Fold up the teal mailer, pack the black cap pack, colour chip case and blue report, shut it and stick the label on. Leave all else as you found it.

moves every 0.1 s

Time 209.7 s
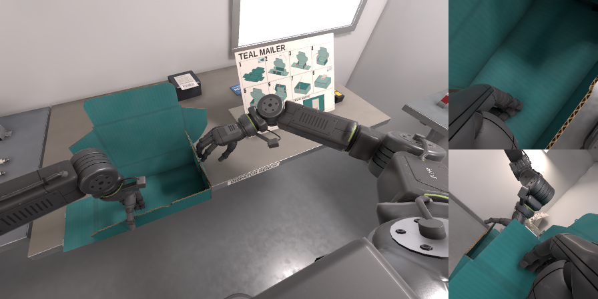C549 R488617343459590486415456471054t513509605i517575607m503579605r490582602l477582589e584584316 L439636310513585450515448416081t513507603i518411604m503412605r490410602l477413586e384573258

R467511487503500492500t499492499i500502498m500498500r500496500l500497501
R468515487504500489500t500496500i500507499m500501501r500499500l499500500
R471519489506500486500t500495500i500511499r500504500l500503499
R475520492508500484500t500499500i500506500m500502500r500501500l500502499
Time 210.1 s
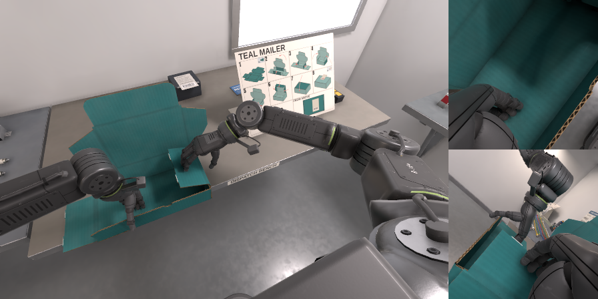C549 R479621340467594488411465469063t513501605i517577605m503576605r490578602l477578591e576586320 L439636310513585450515448416081t513507603i518411604m503412605r490410602l477413586e384573258

R483519496512500484500t500499500i500501500m500502500r500501500l500501499e480491514
R490517501514500485500t500503500i500495501m500498500r500498500l500498501
R496516504515501488500t500504500m500499500r500497500
R498516505515501491500t500514500i500492500m500496500r500495500l500496502
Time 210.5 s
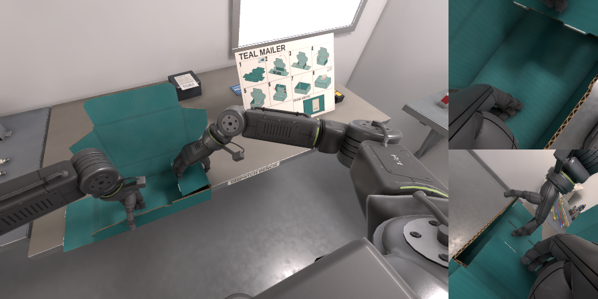C549 R474628339487599504407489466063t513502605i518578605m504578605r490577602l477578590e570583324 L439636310513585450515448416081t513507603i518411604m504412605r490410602l477413586e384573258

R500514505513501494500t501525498i500487500m500492500r500495500l500496501
R500512505510500497500t502537493i499480499m500489499
R500510505508500500500t502533493m500492499
R499510505507500501500t502537489i499479496m500488498r500496500l500497500
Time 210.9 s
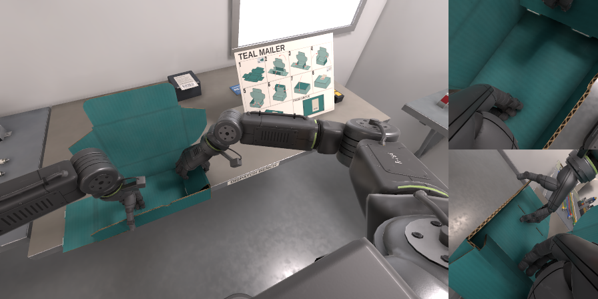C549 R475632341492598518406498466040t514514604i517565606m504568604r490573602l477574592e569583325 L438636310513585449515448416081t513507603i518411604m503412605r490410602l477413586e383573258

R498510504507500501500t501531491i500485497m500490499r500491500l500491500
R497510504507500502500t500520495i500492498m500494500r500489500l500489500
R497510504507499503500t500511498i501499500m500501501 Lt501499501m505481496
R498510504507499504500t500507499i500502500
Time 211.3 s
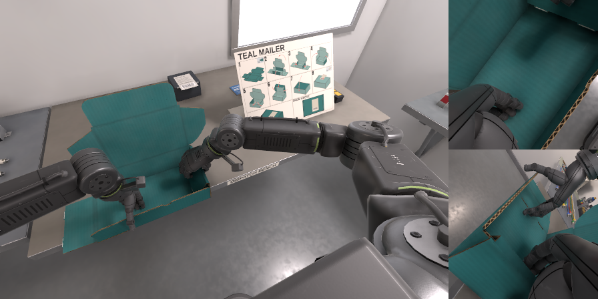C549 R475634343490596526406500466027t513519603i517558604m504560604r490562602l477564592e571583324 L438636310513585450515448416081t513507603i518411604m503411605r490410602l477413586e383573258

R499509505507500504500t499504500i500504501m500504501
R500508506507500504500t500508499i500500501m500502500
R501507506508500504500t501519495i500491499m500497499
R501505506508500504500t503529489i500483496m500493498 Lt499498500
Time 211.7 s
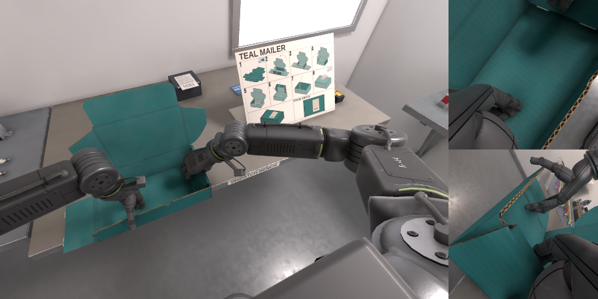C549 R476636345486593535406499466029t513521604i518563605m504563604r490561602l477563592e574585322 L439636310513585450515448416081t514508603i518411604m504411605r490410602l477413586e384573258

R501505506509500504500i499483495
R501504506510500503500t503529488i499479494m500490498r500497500l500497500
R501502505514497501500t503526489m500490498r500494500l500494500 Lm504482496
R501500504516495499500t503524490i499479494m500489498 Lm504482497
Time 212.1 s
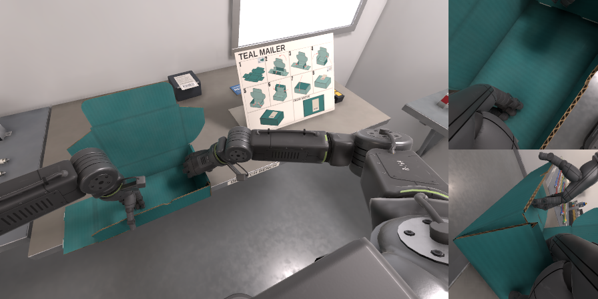C549 R477637346483588544406499465019t513528602i518559605m504559604r490560602l477561592e576586320 L439636310513585450515448416081t514507603i518411604m503411605r490410602l477413586e384573258

R501500503513495498500t503525489i499478493m500488497r500494500l500495500 Lt499499500
Ri499477492m500488496r500494498l500496500
Rt502525489r500494498
Lt498499500m503482497
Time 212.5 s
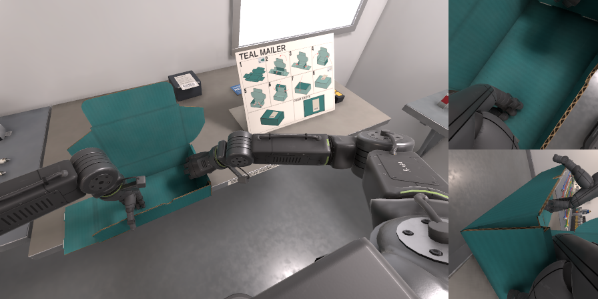C549 R477636347481582554408505461016t514528602i520559605m503557605r489555602l477555592e577586320 L439636310513585450515448416081t514506603i518411604m504411605r490410602l477413586e384573258

R501501503t501523490i497479493r500497499
Rt500522491
Rt500520492i497481494m501491497
Rt499519493r501498499 Lm502482497
Rt499517494i499482495m501492497
Rt499516494i499483495
Rt499515494i499484495r500499500
Rt498514495m500492497 Lt500499501
Rt498513495
Rt499519493i499481494m500491496r500498499
R501501503500500500500t500525489i499478493m500489496r500497499 Lt500499500
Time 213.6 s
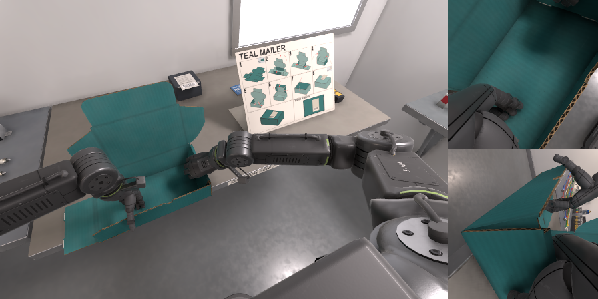C549 R477637347481582554408505461017t514528603i519558605m504557605r489555602l477554592e577586320 L439636310513586450515448416081t513507603i518411604m504411605r490410602l477413586e384573259

R501501503500499500500t501526488i499478492m500489495 Lm502483497
R500501503500498500500t501527487i498476491m500487495l500498500
R500501503500498500500
R499501503500498500500m501488495r501497499
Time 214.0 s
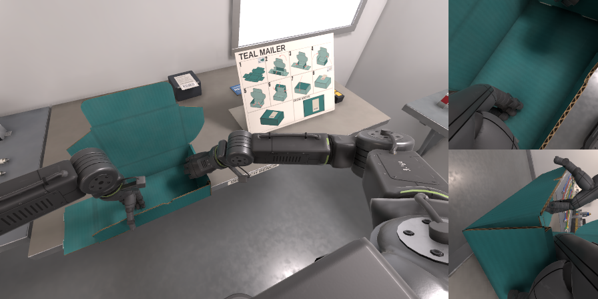C549 R477637347480582554409505459015t513529603i518557605m503556604r489554602l477553592e577586320 L439636310513586450515448416081t513507603i518411604m503411605r490410602l477413586e384573258

R499501503500498500500
hold
hold
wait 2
R500506502
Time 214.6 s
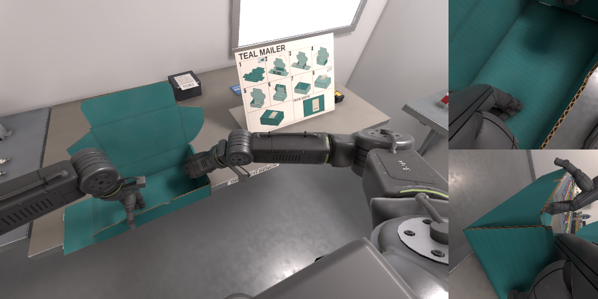C549 R477637347479582554410505457015t514528603i518557605m503556605r490553601l477552592e577585320 L439636310513586450515448416081t513507603i518411604m503411605r490410602l477413586e384573258

R500509502 Lt501499500
R500512502
R499513502
R499514503t505529485i500481493m500491497 Lt500502501
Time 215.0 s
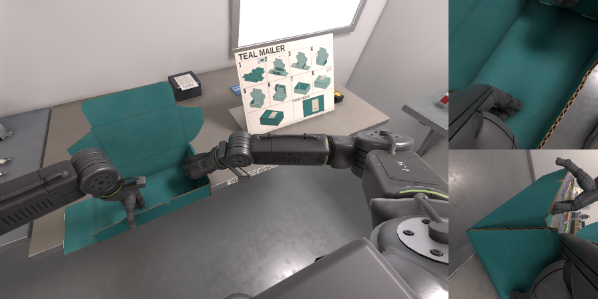C549 R476638347478581554410504457014t511528603i517555605m503554604r490553601l477552592e576586321 L439636310513586450515448416081t514506603i518411604m503410605r490410602l477413586e384573259

R500515503 Lt499503501
R500517503 Lt499503500
R500518503 Lt499502500
R499520503
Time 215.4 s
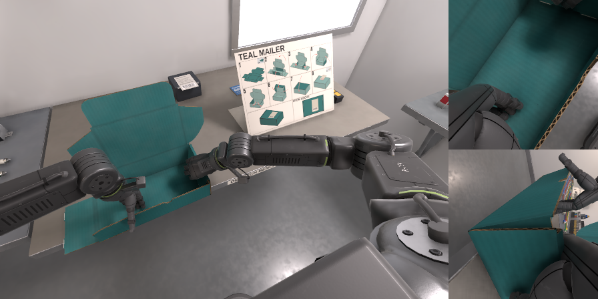C549 R476638348478581555410504457013t510528603i518555604m503553603r490552601l477552592e576587321 L439636310513586450515449416081t513512603i518411604m503409604r490410602l477413586e384573259

R499521503 Lm503486498
R500521504
hold
R500520504 Lm503487498
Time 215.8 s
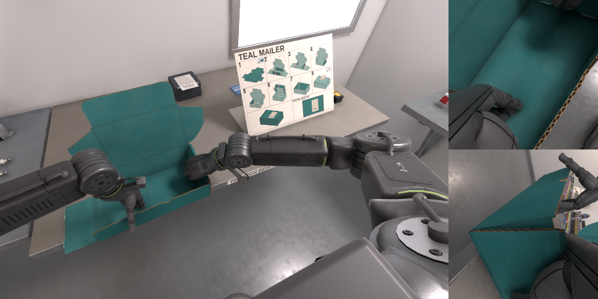C548 R476639348478581554409504458014t510527603i518554604m503553603r490552601l477552592e576587321 L439636310513586450515449415081t513511603i518411604m503409605r490410602l477413586e384573260

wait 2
R500514504500499498500t506528487i499485495m501494498 Lm503488499
R501509503t505519493i499490497m501496499
R501504503500498499500t502507498i500496499m500499499
R501500503t500499500i501500500m499500500r500501500l500501500
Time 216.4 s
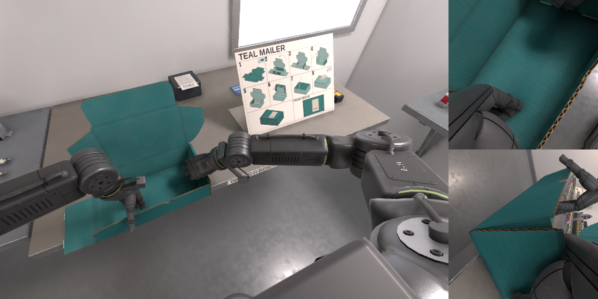C549 R476639347479582554410505457014t510527603i516555604m503554604r490552601l477552592e576586321 L439635310513586450515449415081t513511603i518411604m503410605r490410602l477413586e384573259

R501497503500499501500t500499500i501500500m500501500r500501500l500502500
R502495503r500501500 Lt500498501m503486498
Rt499500500
R502498502500500501500 Lt500497501m503485498
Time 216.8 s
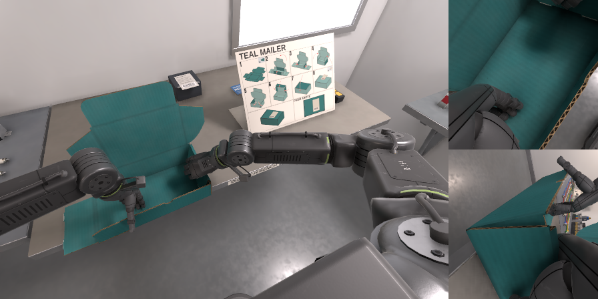C549 R477637347478582553410504456020t510525603i518559605m503556604r490554601l477554592e577585320 L439635310513586450515449415081t513513602i518411604m504412605r490410602l477413586e384573258

Rm500498499 Lt500495502
R501500501i500496499m500497499 Lt500494502
Ri500495499 Lt499494502m503484497
Rt503500501i500501500m501501501r499502501l500502500 Lt499494502
Rt504502500i500499500r499501501
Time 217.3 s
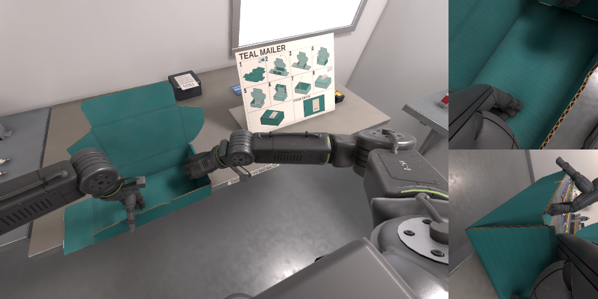C549 R477637347477581553410504456020t510525603i518559605m503557604r490554601l477554592e577585320 L439635310513586450515448416081t513512603i518411604m504411605r490410602l477413586e384573258

R501501501t504507499i500497499m501500500 Lt499494502m502484497
Rt502510497i500493499m500497499r500499500 Lt499493502
Rm500497499r500498499
R500501501t501507498l500499500 Lt499493502
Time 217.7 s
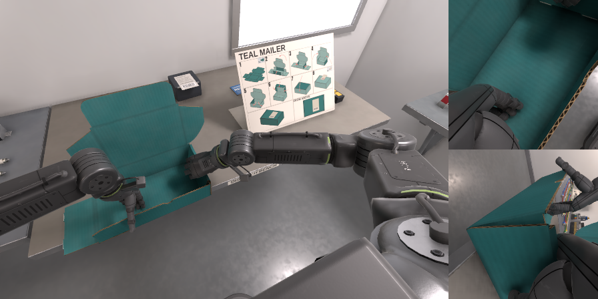C549 R477637347477581553410504456017t513528603i518559605m503557605r489555602l477556592e577585320 L439635310513586450515448416081t513511603i518411604m503411605r490410602l477413586e384573258

Rm500497500 Lm503484497
Rt501504499m500498500
Rt501503500i499496500r501500500
R500502501l500499500
hold
Rt501505499i500495499m500497500l500498500
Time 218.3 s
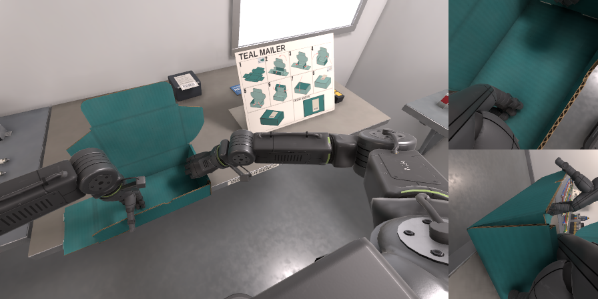C549 R477637347477581553410503456016t513529604i517558606m503556605r490554602l477555592e577585320 L439635310513586450515448416081t512510603i518411604m503411605r490410602l477413586e384573258

Rt501506498m500497499
R499503501t501507498i500494498
Rt501508497i500494498m500497499
R499504501
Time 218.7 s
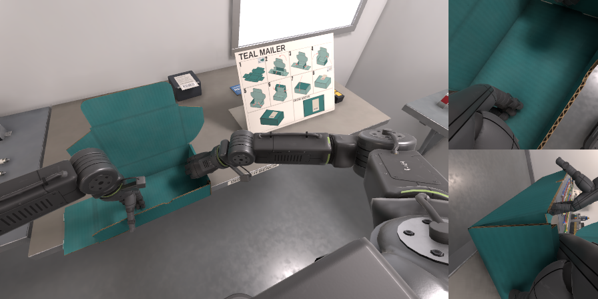C549 R477637347477581553410504456014t512529603i518557605m503555605r490554602l477553592e577585320 L439635310513586450515448416081t512510603i518411604m503411605r490410602l477413586e384573258

R499506501 Lt500494501
R499508500
R499509500
R500510501
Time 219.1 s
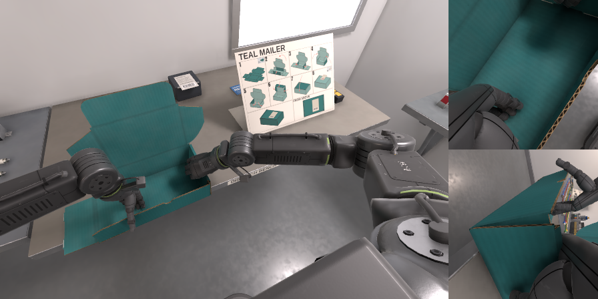C549 R477638347477581553410503456013t511529603i518555604m503555605r490554602l477553592e577586320 L439635310513586450515449416081t513507604i518411604m503410605r490410602l477413586e384573259

R500511501 Lm504484497
R500512501
R500513502500500500500
R500514502 Lt500499500
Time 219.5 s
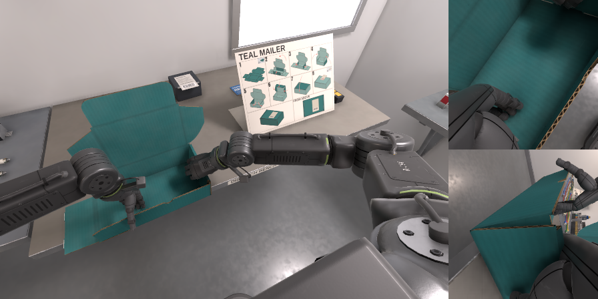C549 R477639347478582553410504456013t511529603i517555604m503554604r490554602l477553592e577586320 L439636310513586450515449415081t513506604i518411604m504410605r490410602l477413586e384573259

R500515502 Lt500500499
R500516502 Lm503485497
R500517502
R500517503 Lt500503501
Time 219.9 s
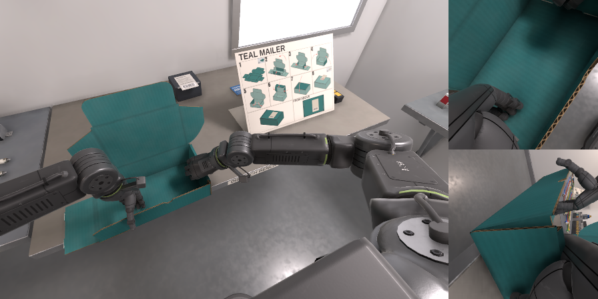C549 R477639347479583552410504457014t510528603i517555604m503554604r490554602l477553592e576586321 L439636310513586450515449415081t513506603i518411604m504410605r490410602l477413586e384573259

R501517503 Lt500503501
hold
Lt500502500m502486498
hold
hold
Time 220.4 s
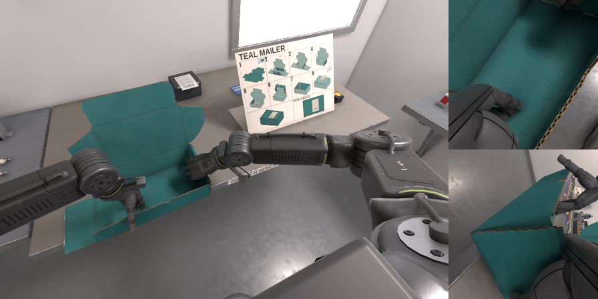C549 R477639347479584551410504457014t510527603i517555604m503554604r490554602l477553592e576586321 L439636310513586450515449415081t513511603i518411604m504409605r490410602l477413586e384573259

R501515504t505519494i500492498m500496499r500499500
R501513504502499503500t506529486i500486495m501493497r500497499 Lm502487498
R501512504502499504500t507532484i499484495m501492497
R501511503t507532483r500497499l499499500 Lm502487499
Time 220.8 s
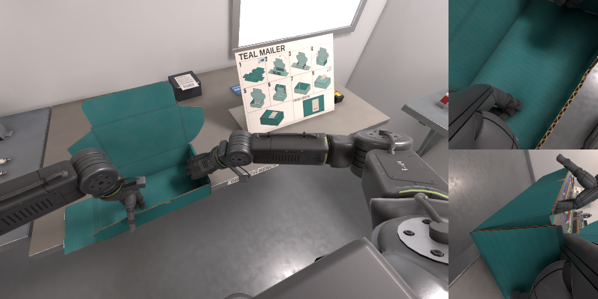C549 R477639347479584551409503458008t510529603i517551604m504551603r490552601l477553592e576586321 L439635310513586450515449415081t513511603i518411604m504410605r490410602l477413586e384573259

R501510503502499505500i499487495 Lt499499500
R501509503
R501508503501498505500r500499500
R500507503502497505500 Lt500499500
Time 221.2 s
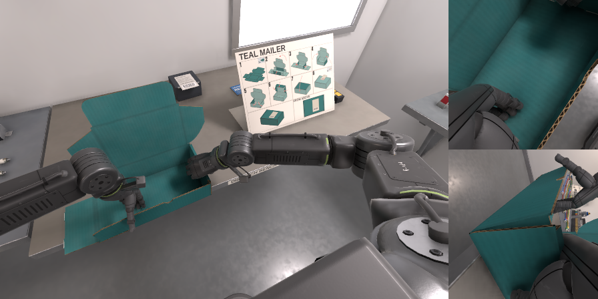C549 R478639347479584551409502459007t511530603i517550604m504551604r490551601l476552592e577586320 L439635310513586450514449415081t512511603i518411604m504411605r490410602l477413586e384573259

R500507503501497506500 Lm501486498
R501506502
R501505502r500499500
R501504502501497505500 Lt500501500
